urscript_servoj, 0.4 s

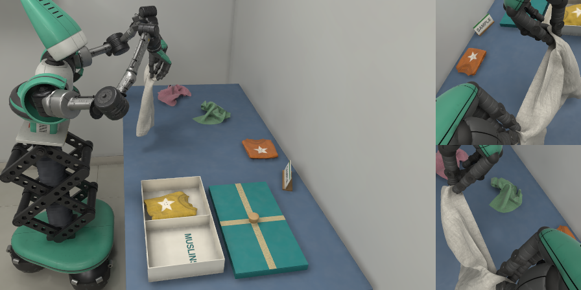R joints 110 37 -60 94 98 -101 32, 467 -80 367, -28 1 -96, 81 54 -23, 0, tips 15 36 124, 22 50 126, 4 50 127, -12 47 122, -28 49 110. L joints 105 35 -53 92 97 -104 24, 467 89 366, -30 0 -96, -73 64 23, 0, tips 14 -44 123, 22 -54 127, 4 -43 123, -13 -47 122, -28 -49 110. Torso joints 207. Base. Camera 384 -1653 990, 20 83 -52, 98 -20 7
servoj([1.9220, 0.6389, -1.0404, 1.6363, 1.7100, -1.7566, 0.5530]) # right
rq_move(255) # right
set_thumb([0.015, 0.036, 0.124]) # right
set_index([0.022, 0.050, 0.126]) # right
set_middle([0.004, 0.050, 0.127]) # right
set_ring([-0.012, 0.047, 0.122]) # right
set_little([-0.028, 0.049, 0.110]) # right
servoj([1.8261, 0.6114, -0.9195, 1.6033, 1.6987, -1.8163, 0.4262]) # left
rq_move(255) # left
set_thumb([0.014, -0.044, 0.123]) # left
set_index([0.022, -0.054, 0.127]) # left
set_middle([0.004, -0.043, 0.123]) # left
set_ring([-0.013, -0.047, 0.122]) # left
set_little([-0.028, -0.049, 0.110]) # left
set_torso([0.207])
set_base([0.000, 0.000, 0.0000])

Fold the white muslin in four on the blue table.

servoj([1.8861, 0.7656, -0.9959, 1.7038, 1.8314, -1.8372, 0.5529]) # right
set_thumb([0.021, 0.078, 0.101]) # right
set_index([0.017, 0.025, 0.112]) # right
set_middle([0.005, 0.035, 0.118]) # right
set_little([-0.027, 0.048, 0.110]) # right
servoj([1.8807, 0.5472, -1.0057, 1.6216, 1.8043, -1.7832, 0.5738]) # left
set_thumb([0.021, -0.081, 0.101]) # left
set_index([0.018, -0.027, 0.113]) # left
set_middle([0.006, -0.036, 0.119]) # left
set_little([-0.028, -0.050, 0.110]) # left
set_base([0.000, 0.000, -0.0002])
